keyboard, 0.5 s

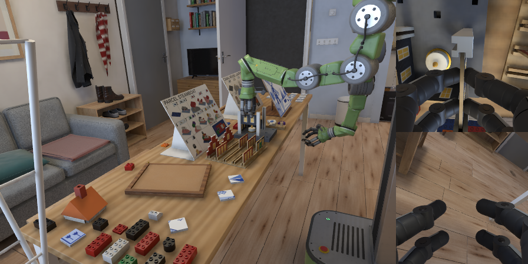R 634 642 1552, -67 42 62, 36 -55 76, 29, tips 18 -23 147, 18 22 147, -18 22 147, -18 -22 147. L 233 390 1304, 3 100 6, -48 7 -87, 0, tips 19 7 146, 18 -7 146, -18 -7 146, -18 7 146. Base. Camera 1278, -2 34 94, 100 7 0

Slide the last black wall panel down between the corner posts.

L> f45
